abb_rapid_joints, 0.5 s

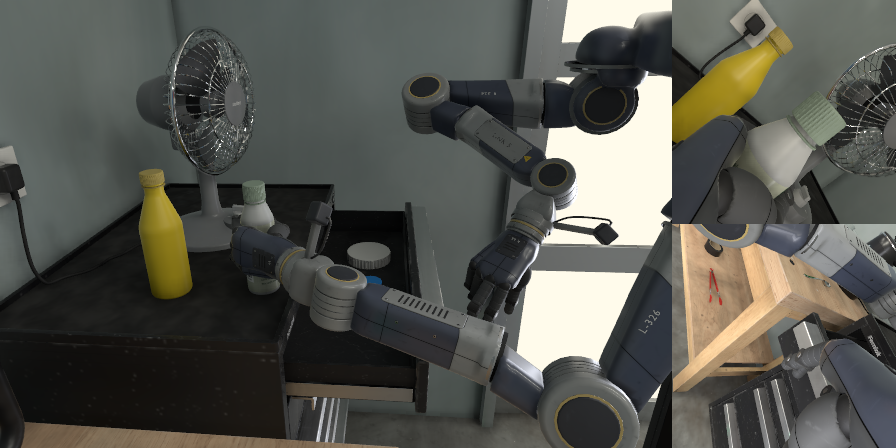R joints 12 85 -125 134 14 -73 92, 277 20 914, 17 0 -99, 63 77 11, 96, tips 15 -10 124, 24 104 125, 6 103 126, -10 41 66, -21 39 60. L joints 14 35 -36 70 102 -24 8, 655 -25 1062, 18 -98 4, -98 -18 -9, 0, tips 18 -47 113, 20 -56 117, 5 -34 96, -11 -44 108, -51 -92 106. Torso joints 599. Camera 447 680 1351, 11 -92 -38, -99 -11 -3
T_ROB_R: MoveAbsJ [11.7,85.4,-125.1,133.6,14.4,-72.9,91.7], vmax, fine, tool0;
T_ROB_R: g_MoveTo 96.0;
T_ROB_R: Set_thumb [14.9,-10.1,123.5];
T_ROB_R: Set_index [23.6,103.6,125.0];
T_ROB_R: Set_middle [6.0,103.1,125.7];
T_ROB_R: Set_ring [-10.0,40.6,65.6];
T_ROB_R: Set_little [-21.1,39.4,59.8];
T_ROB_L: MoveAbsJ [14.4,35.3,-35.8,69.7,101.9,-23.7,7.9], vmax, fine, tool0;
T_ROB_L: g_MoveTo 0.0;
T_ROB_L: Set_thumb [18.0,-47.1,113.4];
T_ROB_L: Set_index [20.1,-55.9,117.4];
T_ROB_L: Set_middle [5.2,-34.2,96.4];
T_ROB_L: Set_ring [-10.8,-44.2,108.3];
T_ROB_L: Set_little [-50.7,-92.3,106.0];
Set_torso [599.5];

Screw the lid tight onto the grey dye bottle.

T_ROB_R: MoveAbsJ [11.7,85.5,-124.8,133.4,14.8,-72.7,91.5], vmax, fine, tool0;
T_ROB_R: Set_thumb [14.7,-9.8,124.2];
T_ROB_R: Set_index [23.5,103.7,125.2];
T_ROB_R: Set_middle [5.9,104.1,125.6];
T_ROB_R: Set_ring [-10.0,40.6,65.1];
T_ROB_R: Set_little [-21.7,39.5,59.4];
T_ROB_L: MoveAbsJ [14.5,35.4,-35.9,69.7,101.6,-23.6,8.2], vmax, fine, tool0;
T_ROB_L: Set_thumb [16.0,-69.0,100.3];
T_ROB_L: Set_index [20.5,-44.7,111.7];
T_ROB_L: Set_middle [5.3,-29.7,89.0];
T_ROB_L: Set_ring [-10.7,-44.1,108.2];
T_ROB_L: Set_little [-51.6,-94.2,104.9];
